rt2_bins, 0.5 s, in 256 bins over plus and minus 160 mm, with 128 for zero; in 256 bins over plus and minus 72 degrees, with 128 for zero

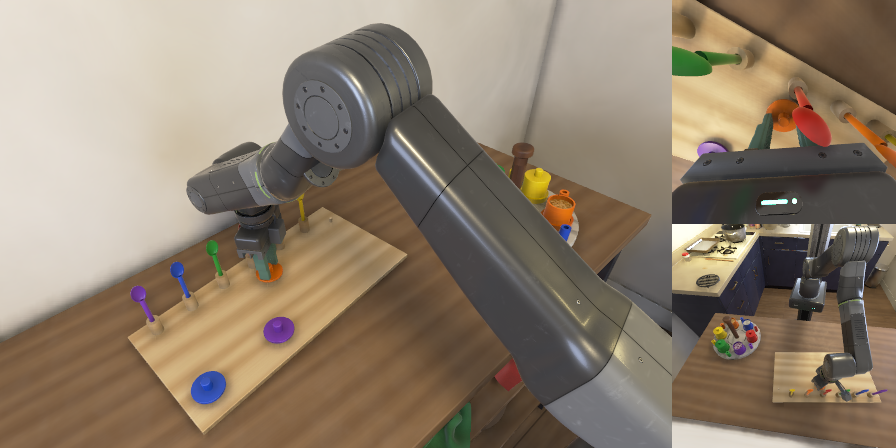R 700 149 34, 0 0 -100, 72 -69 0, 32. Base. Camera 99 313 631, 68 -36 -64, -52 -85 -7

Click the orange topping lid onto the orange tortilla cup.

0 128 128 128 128 128 128 255 128 128 128
